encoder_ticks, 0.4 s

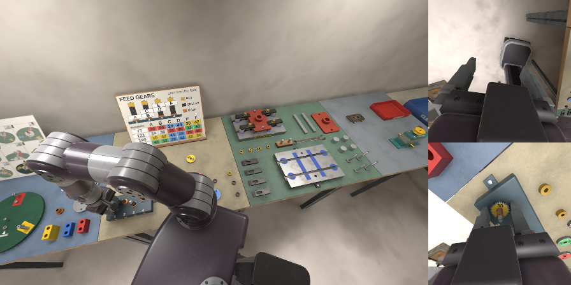R joints -9 39 36 85 0 21 4, 449 -126 54, 0 0 -100, 9 -100 0, 45. L joints 18 17 5 126 0 32 -18, 357 284 236, 0 0 -100, 0 -100 0, 94. Torso joints 820. Base. Head -72 54. Camera -35 -69 826, 17 -55 -81, -95 -30 0
1944,2487,2452,3012,2050,2288,2091,45,2251,2237,2103,3484,2049,2417,1845,94,820,0,0,2048,1225,2667

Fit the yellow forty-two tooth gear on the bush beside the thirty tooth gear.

2022,2357,2459,3116,2051,2305,2012,48,2250,2238,2103,3483,2048,2417,1846,94,820,0,0,2048,1225,2667
